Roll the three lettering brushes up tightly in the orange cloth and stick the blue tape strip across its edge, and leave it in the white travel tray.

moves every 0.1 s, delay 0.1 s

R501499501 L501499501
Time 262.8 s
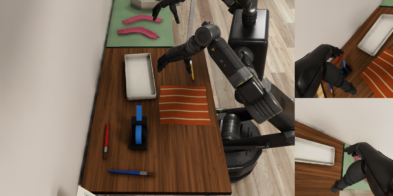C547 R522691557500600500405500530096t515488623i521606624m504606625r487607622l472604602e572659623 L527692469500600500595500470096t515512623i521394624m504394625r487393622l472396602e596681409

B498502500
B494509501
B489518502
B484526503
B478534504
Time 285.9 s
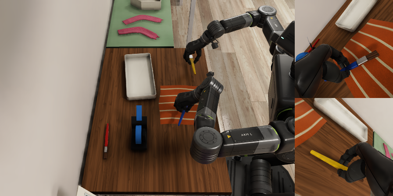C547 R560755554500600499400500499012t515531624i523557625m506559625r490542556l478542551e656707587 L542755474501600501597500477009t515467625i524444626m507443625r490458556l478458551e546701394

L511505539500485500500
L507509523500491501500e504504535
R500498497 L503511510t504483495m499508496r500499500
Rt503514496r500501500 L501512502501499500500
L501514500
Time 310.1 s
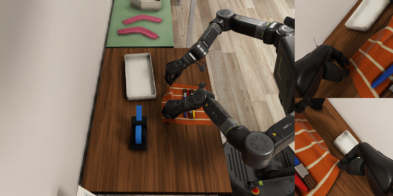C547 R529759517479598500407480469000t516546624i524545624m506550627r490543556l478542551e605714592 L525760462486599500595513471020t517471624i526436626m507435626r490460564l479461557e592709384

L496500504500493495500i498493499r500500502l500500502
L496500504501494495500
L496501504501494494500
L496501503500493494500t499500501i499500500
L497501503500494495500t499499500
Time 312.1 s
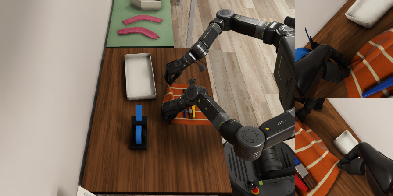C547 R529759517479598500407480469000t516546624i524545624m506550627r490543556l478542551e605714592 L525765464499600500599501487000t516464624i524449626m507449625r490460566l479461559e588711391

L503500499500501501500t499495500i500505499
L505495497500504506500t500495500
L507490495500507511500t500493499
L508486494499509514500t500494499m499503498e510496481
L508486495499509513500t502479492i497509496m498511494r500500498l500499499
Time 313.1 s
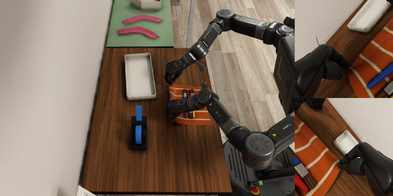C547 R529759517479598500407480469000t516546624i524545624m506550627r490543556l478542551e605714592 L527760462479598501594521473000t516461625i525452625m507451626r490459561l479460555e593710382

R501499500 Lt506455472r500500497l500500498
Ll500500498
R508497500501500504500 L508497500499501504500r500499497l500500498
R520494499501500512500 L519493500498503512500r500499497l500499498
R530491498501500517500 L529490499498505517500
R533490498501500519500 L532489499498506518500r500499498l500499499
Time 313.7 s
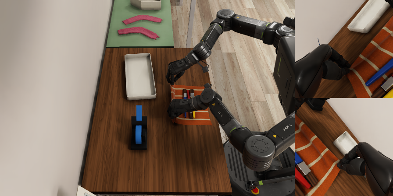C547 R533758517468595501410470469000t516546624i524545624m506550627r490543556l478542551e609717596 L532758462468595500590531470000t516461625i525452625m507451626r490459558l479460552e596712378

R532494498501500519500 L531493499498505518500l500499499
R531499499501500518500e515517509 L530498499499504517500r499499499e510514490
R531504499501500517500e515519507 L530503499500502517500r499499499e509517493
R532507499501500516500e515523505 L531506499500501517500
R529509499500500514500e514522503 L529509500500500514500
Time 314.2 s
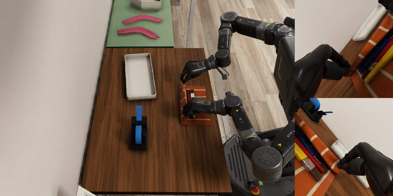C547 R549756516439579502424443468000t516546624i524545624m506550627r490543556l478542551e617727601 L547756462439580502574557463000t516461625i525452625m507451626r490458556l478458551e601720373

R524511499500500510500 L524512500500500510500
R518512499500500506500 L519512500500500506500
R513513499 L515513499
R509509499 L510509499500500501500
L505504500
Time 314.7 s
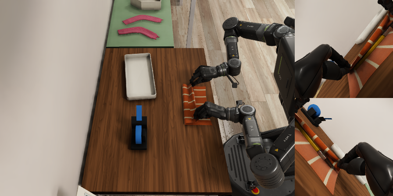C547 R559762516429571502432434468000t516548624i524546624m506550627r490543556l478542551e622735601 L557762462430571502565566463000t516461625i525452625m507451626r490457556l478458551e604729373

hold
hold
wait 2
R501500500
L500500499
R500500500
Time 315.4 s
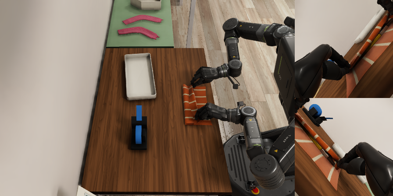C547 R559763516429571502432434468000t516548624i525546624m506550627r490543556l478542551e622735601 L558762462429571502565566463000t516460625i525452625m507451626r490457556l478458551e604729373

hold
hold
hold
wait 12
R490488501500500492500 L489489500500500492500
R478478501500500485500 L477479501500500485500e491468498
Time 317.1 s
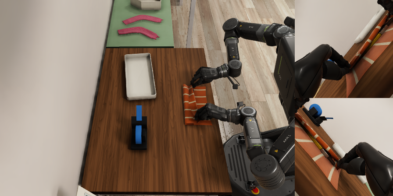C547 R559763516431572502431435468000t516548624i525546624m506550627r490543556l478542551e621733601 L557763461430572502566565463000t516460625i525452625m507451626r490457556l478458551e603727373

R470476501500500482500 L469477501499500482500
R468484501499500481500e481468494 L468484501499500481500
R466490501499500480500e481471492 L467489501500499480500
R466495501499500481500e482477489 L468495501501497481500
R467501501499500481500t505540474e482483486 L470501501502494482500
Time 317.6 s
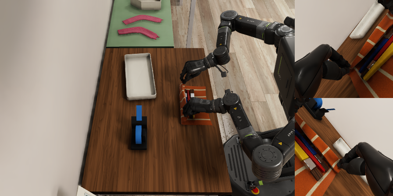C547 R543755516459591502413461468000t517549624i525546624m506550627r490543556l478542551e611718597 L541755462458591501585539464000t516460625i525452625m507451626r490457556l478458551e597712376

R468506501499500482500e481486483 L471505501502492483500
R470509501499500482500 L472508501502491483500
R473510501499500483500 L474509501502491484500
R482510500499500488500 L482509501501494487500
R491510499500500492500 L490510501500498491500
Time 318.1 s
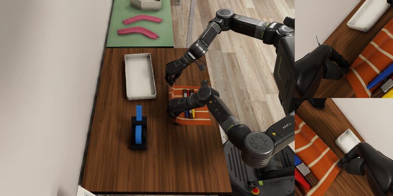C547 R527760517490600501406491469000t517549624i525546624m506550627r490543556l478542551e602713588 L527760463489599500597511478000t516460624i525452625m507451626r490457556l478458551e590709386

R496511499500500493500 L495512501500499493500
R497510499499500494500t505539474i491481489 L496512502500500493500t506457473
R497507499t503526485i495490495m499486490r500499502l500499501 L497507501t504469484i495512494m498513490r500501502l500501501
R498503499500501499500t500497498i499506500m500506497r500499504l501498505 L498502501500500499500t500496496i499492500m500493497r500502506l501501503
R499500499t499479501i500522501m501518498r500496507l500499506 L498500500t499516500i499478502m500480500l501502507
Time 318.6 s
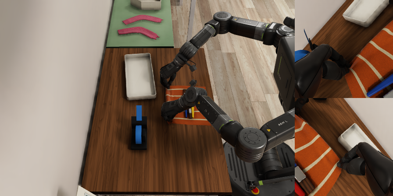C547 R525765516500600500405500468000t516549623i524548625m505551626r490543557l478541551e599714585 L524765463500600500598500479000t516460624i527451625m507450626r490458557l478459551e588710389

R498499499t499470501i501521501m501520499r500498508l501498507 L498500500t498520500i496478500m500479499l501501505
R498498499t500466502m502520500 L498499500t499521502i497481499m500482500r500500502
R498498499t500484500i499510500m500508500 L498499500t500509501i497487498m500494500r500500502l500500502
R498499499t500497500i499506499m500501500l500500501 L498499501i498492498
R498499499t500503501i499505499r500500501 L498499501t500499500i501500500r500500502l500500502
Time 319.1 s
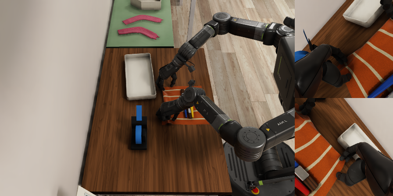C547 R523765516500600500405500469038t515519624i524570626m507574625r490540565l479539559e599714584 L523765463500600500598500479037t515479624i522425624m507427625r490459563l478460558e588711390

R498499499i500501500m500498501 L498499501i502504501r500500502e499497503
R499497499i500499500 L499497500t500496500i501498502m500501500r500500502
R502485500t500502500i500500501 L502485500t500491499i500499501m500503499
R507475501500499500500t500511498i500496499m500495498r500500498l501500499 L506474500500501500500t501485497i499502499m499506498r500500497l501500498
R515475501500493500500t501519495i499492498m500491497r500500497l501500497 L512475499500506500500t502480494i499509498m499510497
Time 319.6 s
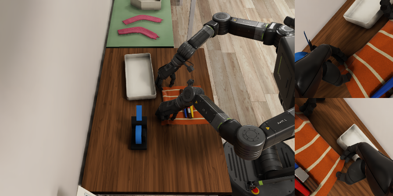C547 R523762515500600500405500469034t515523624i524573625m506571626r490540566l478539560e599712584 L522762464500600500598500479031t515473624i523424626m507431625r490459566l478460559e588707390

R523485499500487500500t499500500i500499500m500499500r500500501l501500500 L518485499500511500500t500506501i500506500m500498501r500500501l500501501
R528493499500484500500i500501501r500500501l500500501e511496516 L522493499500515500500r500500502l500500502
R532498498500482500500t499489503r500500502 L524497499500517500500i501500501l500500502
R534500498500481500500 L526500499500517500500r500500501e511499482
R534500498500481500500 L526500499501517500500
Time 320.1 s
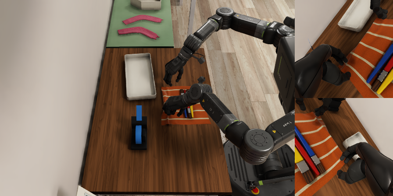C547 R536756515500600500416500446030t515525624i523570625m506569625r490540566l479539559e605711593 L532756463500600500590500457030t515475624i523431625m506430625r490460565l478461560e593706382

R533499498500481499500 L526499499500517500500
R533499498500481499500 L525500499500518500500
R533500498500481499500 L525500499500518499500
R533500498500481499500 L525500499500517499500
R534500498500481500500 L526499500500517500500
